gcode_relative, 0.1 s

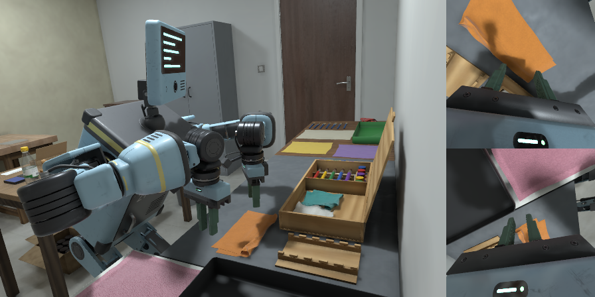R 457 -221 129, -7 0 -100, -97 25 6, 24. L 481 21 102, -4 3 -100, -54 84 5, 58. Base. Camera 821 -790 495, -45 86 -25, 89 45 -9

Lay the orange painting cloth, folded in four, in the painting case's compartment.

T1 G91 G1 X-2.0 Y-3.3 Z-0.1 A-0.1 B-0.8 C0.0 S23.7
T2 G91 G1 X-1.8 Y-3.7 Z-1.7 A-0.2 B-0.6 C-3.7 S58.3
